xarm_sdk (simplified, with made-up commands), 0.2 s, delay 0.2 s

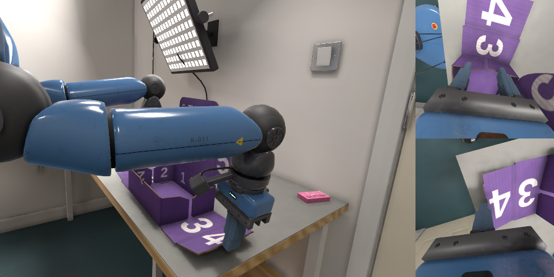R 504 -272 36, 1 18 -98, 5 98 18, 0. L 519 111 80, 0 0 -100, 100 -2 0, 59. Base. Camera 210 -548 311, 61 77 -20, 79 -61 7
right.set_servo_cartesian([504.4, -271.6, 36.0, 169.8, 0.2, 176.8])
right.set_gripper_position(0)
left.set_servo_cartesian([519.1, 111.1, 79.9, 179.9, 0.0, 88.9])
left.set_gripper_position(531)
base.move(0.0, 0.0, 0.0)

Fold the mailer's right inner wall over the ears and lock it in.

right.set_servo_cartesian([506.1, -253.2, 52.3, 153.3, 0.2, 176.8])
left.set_servo_cartesian([516.5, 111.8, 71.5, 180.2, 0.0, 88.9])
left.set_gripper_position(537)
base.move(0.0, 0.2, 0.0)
